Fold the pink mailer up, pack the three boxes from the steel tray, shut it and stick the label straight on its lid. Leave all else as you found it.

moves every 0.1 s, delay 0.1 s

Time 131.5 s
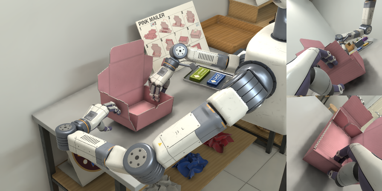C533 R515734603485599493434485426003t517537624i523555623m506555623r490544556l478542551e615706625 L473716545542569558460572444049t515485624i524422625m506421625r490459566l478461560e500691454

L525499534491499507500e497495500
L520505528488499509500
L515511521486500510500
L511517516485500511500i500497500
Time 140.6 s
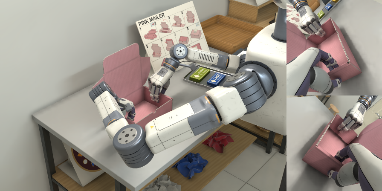C533 R515734602484599494435485426004t517538623i522556624m508556624r490545558l478542551e614707625 L481732556500600505441504419020t516470624i523435625m507434625r490458559l479460556e492681461

Lt501484495l500500499
L496511496500499496500t501483495i499508498m499509497r500501501
L496511496501499496500t502482494i499508498
Lt502481494i499509498m500510497l500500499
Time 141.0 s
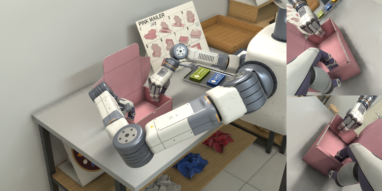C533 R515734602484599494435485425004t517538623i522556624m508556624r490545558l478542551e614707625 L481732556502600505441505419018t515469624i523436625m506435625r490457559l478460555e492681461

Lt502480493m500510496
Lt502479493i499510497r500502500
Lt502478492m500511495l501499499
L496512497500499497500t502477491i499510496
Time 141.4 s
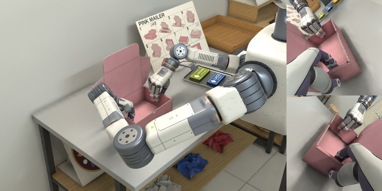C533 R515734602484599494435485425004t517538623i522556624m508556624r490545558l478542551e614707625 L481732556502600506441506419017t515469624i523437625m506436625r490457558l478460554e492681461

Rt503532484i499488495m498488493 L497516497504499494500t503476491i499511496m499512495r500501500e504505495
Rt503531485i499489495m498488494 L498519497507499492500t503475490r500501500l500500499
Rt503530486m498489494 L499523496508499490500t503473490i498511496r500502500
Rt502529486i499490496 L499527495507499490500t503472489i498511496m500511495r500502500
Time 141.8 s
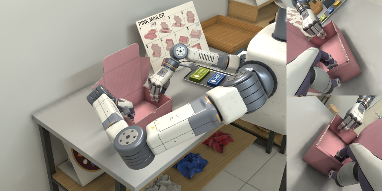C533 R515734602484599494435485426004t517538623i523556624m508556624r490545558l478542551e614706625 L482732556505599513441513420017t515470624i523439624m506438624r490455558l478459553e493682459

L499529495t503470488m500511495r500501499l500499499
L499530495499498495500r500501499
L500531496496498497500r500501499l500499499
Rt502528487 L500531496494498498500
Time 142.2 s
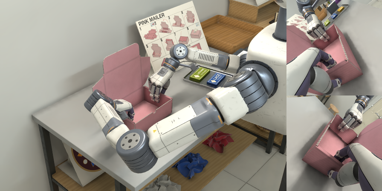C533 R515734602484598494435485426004t517538623i523556624m507557624r490545558l478542551e614706625 L482732556507598517441518421016t515470624i523440624m506439624r489454559l478458552e494683459

hold
Lt503471489
hold
Rm498490495
hold
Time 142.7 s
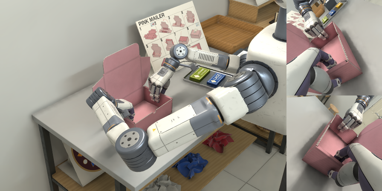C533 R515734602484598494435485426004t517538623i523556624m507557624r490545558l478542551e614706625 L482733556505599514441514421015t516470623i523440624m506439624r489454558l478458552e493682459

Rt502523490i498492497m499491496 L500531496497498495500t502475492i499507498m499507497l500500499
Rt501520492i498494497m500493496 Lt502479493i500505498m499506497
Rt501518493i499495498m500494497 L501532496496499496500t502481494i500504499m499505498
Rt501516494m499495497 L501532496495499497500t501482495m500504498r500501499
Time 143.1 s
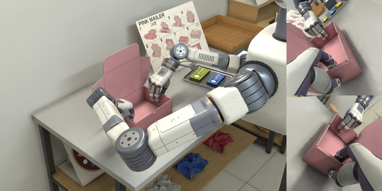C533 R515734602484599494435485426005t517537624i523557624m506557624r490545558l478542551e614706625 L482733556504599513441513420016t515470624i523440624m506439623r489455558l478458551e493682459

Rt501515495i500496499 L501533496494499497500t501483496i499503500m500503499
Rt501514495m500495498 L501533496494499497500t501484496i499502500r501501499
L501532495494499497500t501484496m500502500r501501499
Rt500513495m500496498
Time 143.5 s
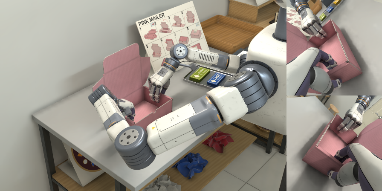C533 R515734602484598494435485426005t517537624i523557624m506557624r490546558l478542551e614706625 L482733557500600509441507420017t515472624i523441624m506440623r490456555l478458550e493681461

Ri499497499 Li500501499
L500530493t501484496m500501500
hold
Rt501516494i500496498m500494497r500498499 L500530493499498494500t502480494i500503499m500503499r500501502l501500501
Rt502528487i499490495m499489494 L499528492501498492500t503468488i499509497m499509496r500501503
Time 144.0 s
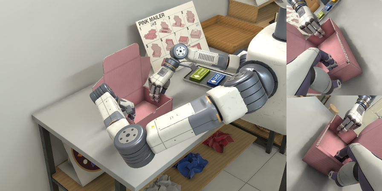C533 R515734602484598494435485426005t516537624i523557624m506558624r490545558l478542551e614706625 L482734557499600507441505420018t515473624i523440623m506440623r490457554l478458550e492681461

Rt503534482i498486494m499485492 L498526492504499490500t504461482i498512495m499512494
Rt504535481 L497525491507499488500t504460482r500500502
L496524491509498486500i499511496
Ri497486494 L496524492510498485500
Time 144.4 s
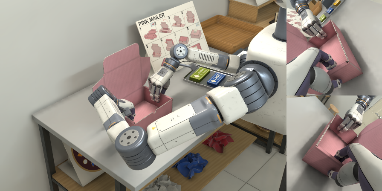C533 R515734602484598494435485426004t517538623i523557624m508557624r490545558l478542551e614706625 L482733557504599514440514421015t515473625i522443623m506443622r490456556l478458551e494683459

L496525492509498486500t505460482
L497526493503498490500
L498527495496497495500r500501499
L499528496492497497500
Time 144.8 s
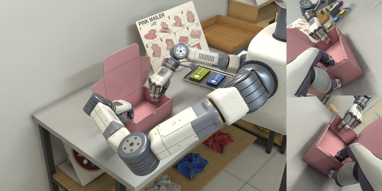C533 R515734602484598494435485425004t517538623i522557624m508557624r490545558l478542551e614706625 L482733556510597523441524423015t515473625i523444623m506443622r490455558l478458551e495685458

L499529496490497498500
L500529496490498498500
L500530496490498499500i498509496r500502499e499501506
Lm500508496e500503504
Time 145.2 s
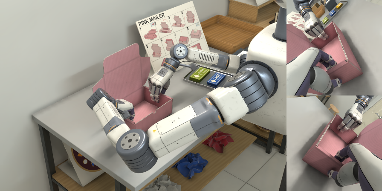C533 R515734602484599494435485425004t517538623i522557624m508557624r490545558l478542551e614706625 L482733556503599513441512420012t515472624i523445623m505444621r490455556l478458551e493682460

Lm500507497
hold
L499528495498498493500
hold
L498523495500498492500
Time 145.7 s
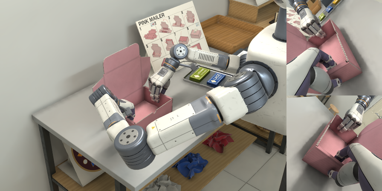C533 R515734602484598494435485425004t517538623i522557624m508557624r490545558l478542551e614707625 L482734556500600510441508420011t515472624i522446622m506445621r490456555l478458551e493681460

L496514496503498490500
L495509496507498487500r500501500
L494508496511498485500
L494508496511498486500
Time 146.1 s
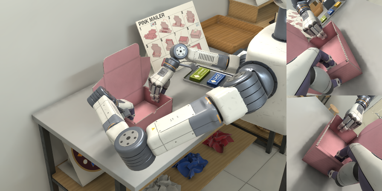C533 R515734602484599494435485425004t517538623i522556624m508557624r490545558l478542551e614707625 L482733556507599516441517421012t515472624i522446622m506445622r490455557l478458551e494683458

L494509496
hold
Lm499509495
L497510499t505464483
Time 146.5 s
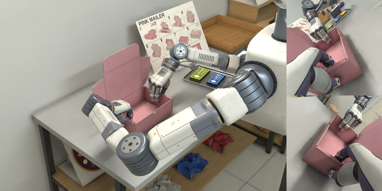C533 R515734602484599494435485425003t517538623i522556624m508557624r490545558l478542551e614707625 L482732556513596524442527423011t515470624i522444623m506443623r489455557l478458551e495685457

Rt503532484i499488495m497487494r500499499 L497511499t504467485i499508496m500508495
Rt502527487i499490496m498489495 L497515498t503471489i499505498m500506497
Rt502524490i499492497m499491496 L498520498t503475490i500504498m500504497
Rt501522491i499493497m500492496 L499524498497498497500t503477491i500502499m500502498
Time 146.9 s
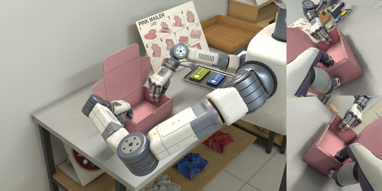C533 R515734602484599494435485426004t516538623i522557624m507557624r489545558l478542551e614706625 L482732556513596525442528423012t515471624i522444623m506443623r489455557l478458551e495685457

Rt501520492i500494497 L500527498494498498500t502478493i500501500m500502499
Rt501519493i500494498m499493497 L501529498491499500500t502480494m500501500
Rt501518493i499495498 L501531498489499500500i500501500
Rt501517493m499494497 L502532498488499500500t501481494i500500499
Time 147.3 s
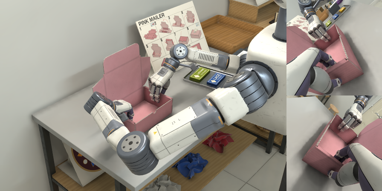C533 R515733602484599494435485426005t516537624i523557624m506557624r489545558l478542551e614706625 L481733556506598518441519421013t516471624i522443623m506442623r490456555l478458551e494684458

L502532497489499500500t501482495m500500499
Rt501516494 L502532497490499499500
L502532496492499498500t501483495i500500501
L502531496494499496500m500500501
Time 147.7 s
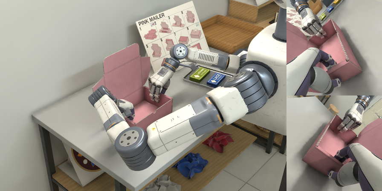C533 R515734602484599494435485426005t516537624i523557624m506557624r489545558l478542551e614707625 L481734556499600509441507419013t516470624i523443623m506442622r490457553l478458551e493682460

Ri500496499
hold
Lt501484495
L501529496
Rt502525489i498491496m499490495r500498499 L500523497498499495500t501492498r500500501
Rt504534482i498486494m499485492 L498511499499500498500t500499500e500499499
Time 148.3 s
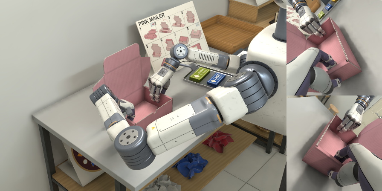C533 R515734602484599494435485426005t516537624i523557624m506557624r489545558l478542551e614707625 L482734556499600508441506419013t515470624i523443624m506442623r490457553l478458551e493682460

Rt504535481i498486494 L497505499501500497500t500502500i500498500m500498500
Rt504536481i498486494m500485492 L496502498503499491500t500503500i500497500m500497500
L497503497501498491500
L497506499494499497500i500499500m500499500r500500499
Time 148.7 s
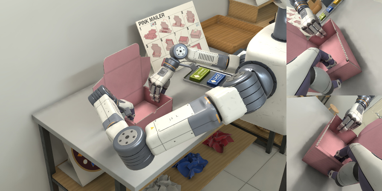C533 R515734602484599494435485426003t517538624i524556624m509556624r489545558l478542551e615706625 L482733556504599510442511419020t515473624i523439624m506438623r490456554l478458551e493681459

L497508499492499502500t500495500i501498501m500499501r500503512l501503508
L497508498494499502500t501486497i500502500m500503500r500503510l501502506
L497509497t502478494i499507498m500507498r500501507l501501503
Lt503470487i498514495m499514494r500499501l501499498
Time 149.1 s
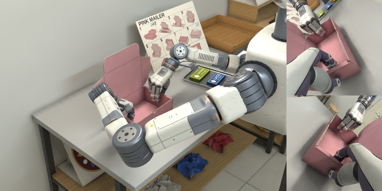C533 R515734602484599494435485426003t517537624i524556624m510556624r489545558l478542551e614706625 L481733555500600504442503419011t515466623i523440624m506439624r490459560l478460557e492679460

L498511499499500497500t504468485i498515494m499515493r500499498
L497510499501500496500t504468484i498515494m499515493r500499498l501499498
Lt504467484l500500498
L497510499501499496500l500500498
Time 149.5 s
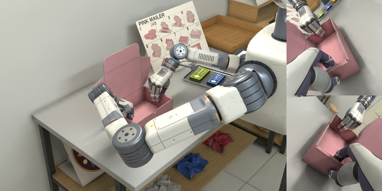C533 R515734602484599494435485426003t517537624i524556624m510556624r489545558l478542551e614706625 L481733555501600505441505419004t515464623i522446622m505445622r490455558l479459554e492680460

Lr500501499l500500498
Ll500499498
hold
Rt503533483i497488495m496487493 L498511499t504471486i499509497m500509496l500499499
Rt502528487i497490496m496489495 L498514498503498494500t503475489i500506498m500507497l500499499
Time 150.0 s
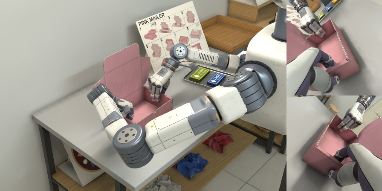C533 R515734602484599494435485426003t517538624i524556624m509556624r489545558l478542551e614706625 L481733555502600506441506419004t515464623i522446622m505445622r490455558l478459552e492680460

Rt501525489i498492497m497491496 L498519497507499492500t503479491i500505498m500505498
Rt501523491i498493497m498492496 L498522496509499490500t502481493i500503499m500504499
Rt501521492i499494498 L498526496508499491500t502482494i499502499m500503499r500501499
Rt501519493m499493497r500499499 L499527496t502483495i500501500m500502499
